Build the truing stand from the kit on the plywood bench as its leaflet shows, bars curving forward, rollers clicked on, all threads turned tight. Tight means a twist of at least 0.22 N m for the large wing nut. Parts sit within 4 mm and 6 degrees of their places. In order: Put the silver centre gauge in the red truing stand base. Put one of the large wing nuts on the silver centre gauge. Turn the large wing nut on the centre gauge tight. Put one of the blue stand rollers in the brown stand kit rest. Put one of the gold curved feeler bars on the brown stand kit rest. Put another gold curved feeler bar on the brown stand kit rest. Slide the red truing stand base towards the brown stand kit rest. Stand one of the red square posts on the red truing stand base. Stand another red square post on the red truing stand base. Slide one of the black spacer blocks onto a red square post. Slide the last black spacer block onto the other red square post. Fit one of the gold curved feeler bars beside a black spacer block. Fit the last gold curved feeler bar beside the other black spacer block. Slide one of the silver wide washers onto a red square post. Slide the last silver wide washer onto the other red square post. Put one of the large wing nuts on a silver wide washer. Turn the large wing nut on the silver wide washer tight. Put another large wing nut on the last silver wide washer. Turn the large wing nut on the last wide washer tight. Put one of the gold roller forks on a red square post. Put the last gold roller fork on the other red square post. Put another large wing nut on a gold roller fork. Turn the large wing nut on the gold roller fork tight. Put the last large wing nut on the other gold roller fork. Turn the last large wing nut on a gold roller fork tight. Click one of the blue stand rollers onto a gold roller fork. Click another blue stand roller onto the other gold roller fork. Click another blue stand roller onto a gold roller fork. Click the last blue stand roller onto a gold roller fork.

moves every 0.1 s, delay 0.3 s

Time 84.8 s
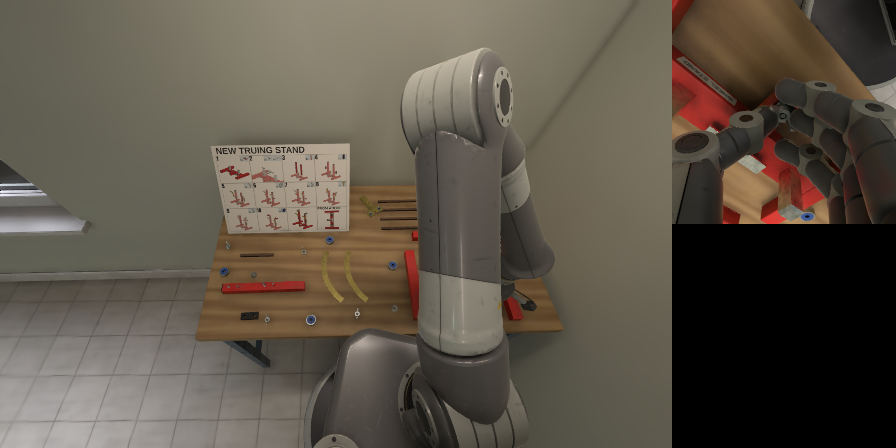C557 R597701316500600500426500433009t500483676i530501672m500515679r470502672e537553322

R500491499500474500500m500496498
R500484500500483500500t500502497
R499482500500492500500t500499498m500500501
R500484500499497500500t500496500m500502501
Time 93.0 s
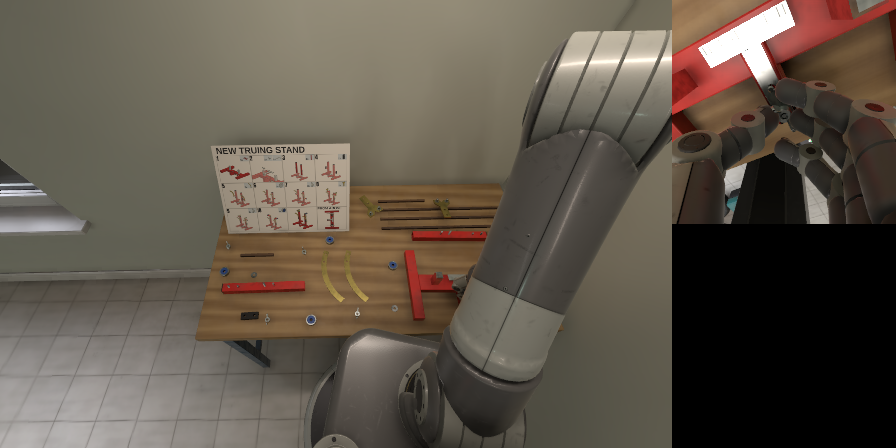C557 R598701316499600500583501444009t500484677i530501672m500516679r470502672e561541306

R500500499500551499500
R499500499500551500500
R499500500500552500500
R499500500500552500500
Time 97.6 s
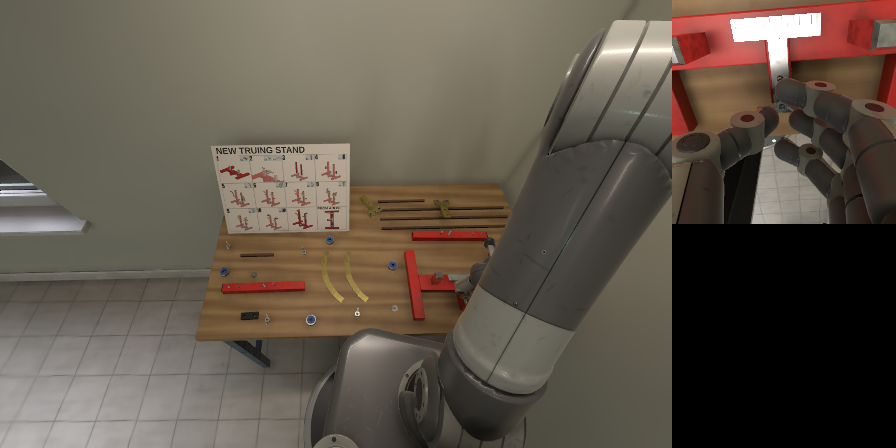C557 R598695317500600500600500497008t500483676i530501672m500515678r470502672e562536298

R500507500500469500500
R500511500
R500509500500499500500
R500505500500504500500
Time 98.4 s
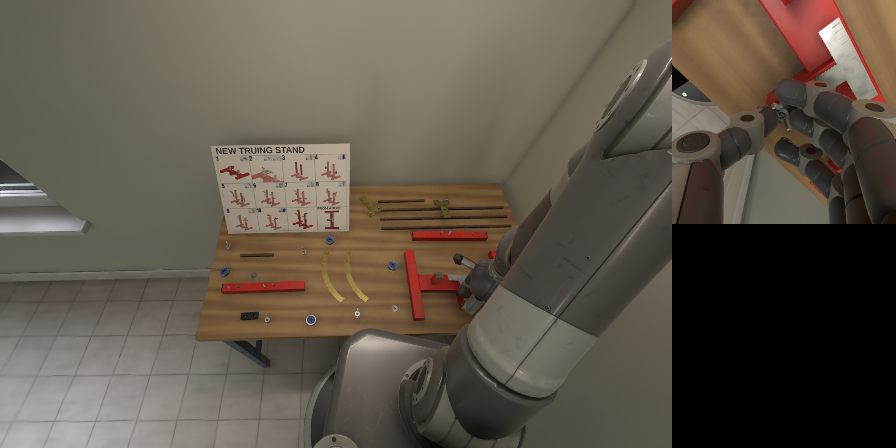C557 R598700317501600500565500576008t500483676i530501672m500515678r470502672e572538297

R501500500500508500500t500503499
R500500501t500504499
Rt500505499m500499500
Rt500505499
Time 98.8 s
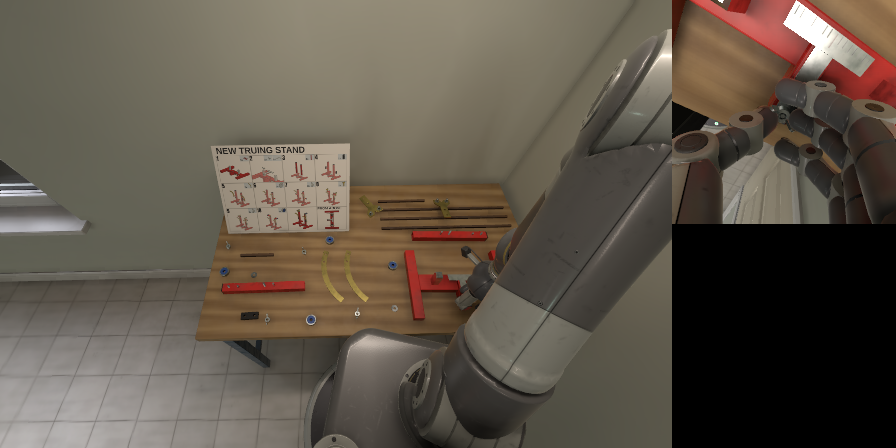C557 R598701317500600500589500545009t500482676i530501672m500515678r470502672e570538299

R501500501500498500500t500505499m500498499
R500499501500485500500
R500497501500473500500
R500490500500475500500
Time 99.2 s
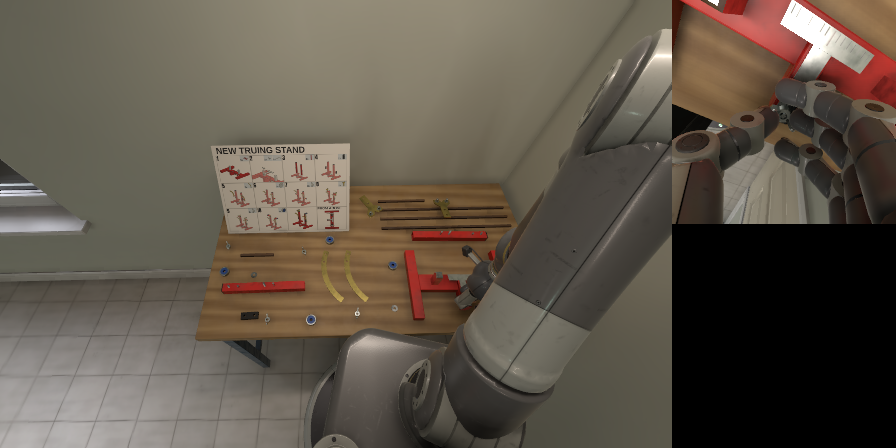C557 R598701317500600500590500543008t500483676i530501672m500515678r470502672e570538299

R500484500500483500500t500498500m500500501
R500482500500491500500t500496501m500501501
R500484500
R500490500
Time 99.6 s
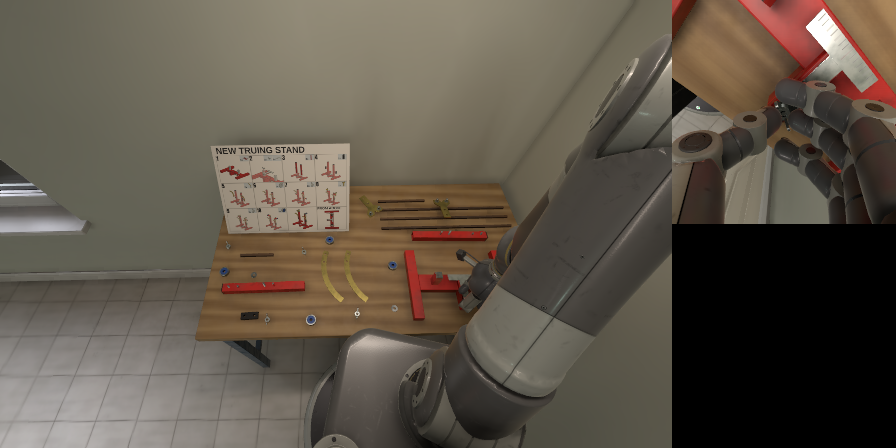C557 R598699317500600500573500568004t500487675i530501672m500514678r470502672e570537296

R500495500t500499500
hold
hold
hold
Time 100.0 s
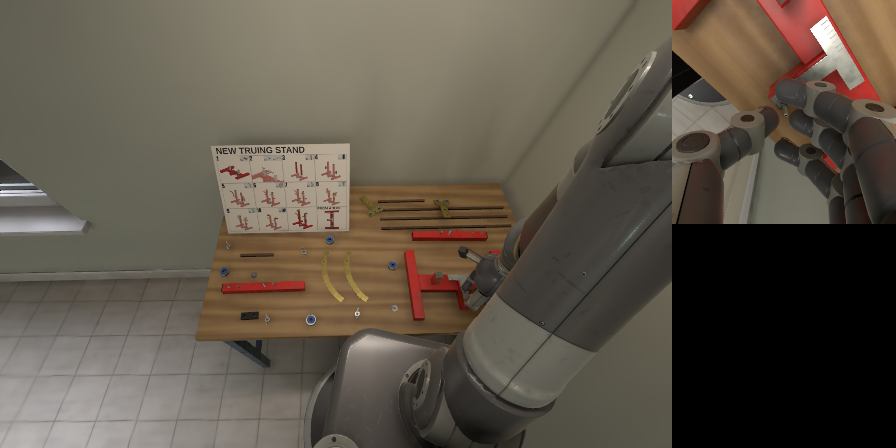C557 R598692317500600500567500574008t500483676i530501672m500514678r470502672e566533291

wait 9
R500510501
R500520501
R500520501
R500514500501500500500
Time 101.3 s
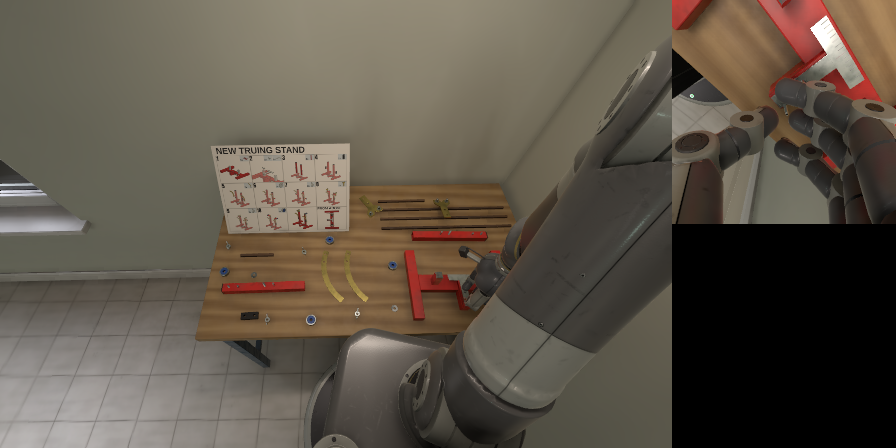C557 R598692317500600500568500574008t500483676i530501672m500514678r470502672e566533290

R500508499
R500505500501504500500
R500503500500522500500
R501501500500541500500t500501500
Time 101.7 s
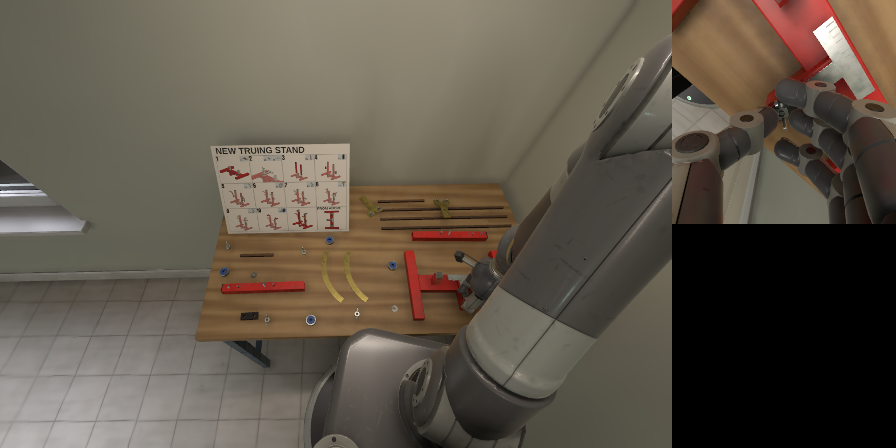C557 R598700317500600500568500574008t500483676i530501672m500514678r470502672e571537296

R500500500500550500500t500502500m500500499
R500501500500552500500
R501501500500552500500t500504500m500499499
R500500500500552499500m500498499
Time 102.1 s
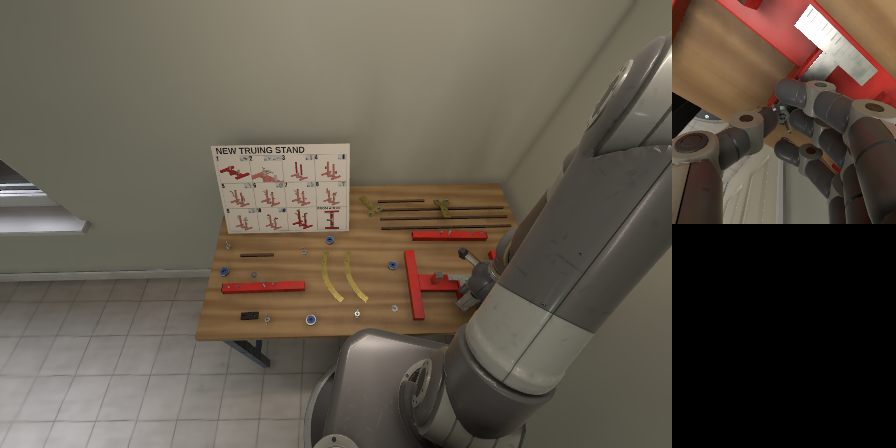C557 R598701317500600500587500549009t500482676i530501672m500515678r470502672e571538299

R501500500500552499500t500505499m500497499
R501500500500552500500t500505498m500496499
R501501500500551500500
R501501500500551499500
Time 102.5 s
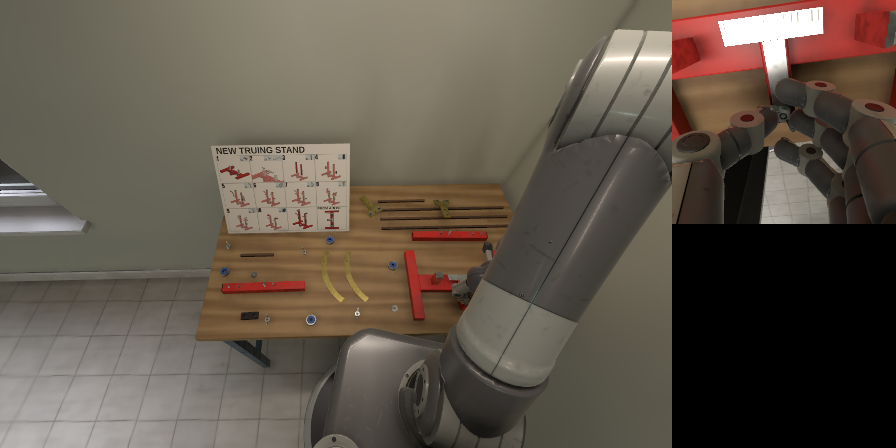C557 R598701316500600500596500472009t500483677i530501672m500515678r470502672e564540304

R501500500500552499500t500501499m500499500
R504500501500553499500t500503498m500497500
R507500502500554499500t500506496m500492498
R509500503499554498500t500509495m500487496
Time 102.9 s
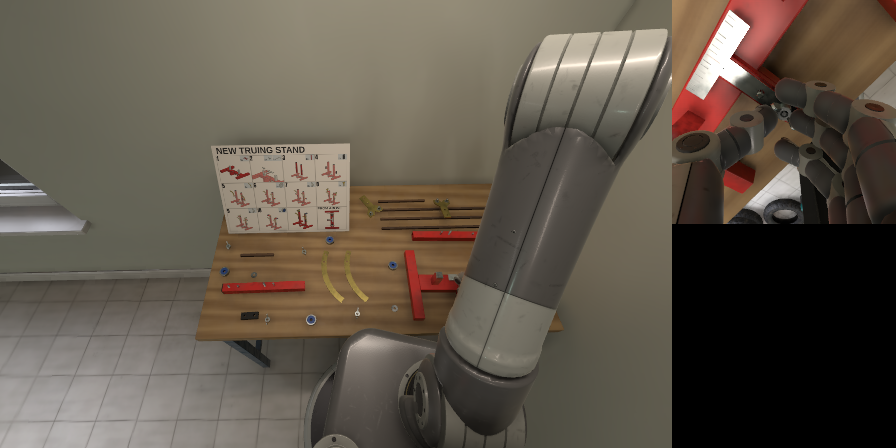C557 R597701316499600500549500413011t500481677i530501672m500516678r470502672e557542309

R504500501499553499500t500510495i500501500m500487495
R503500500500554498500
R501500499500541498500m500496498
R501499500500525498500i500499500m500506501
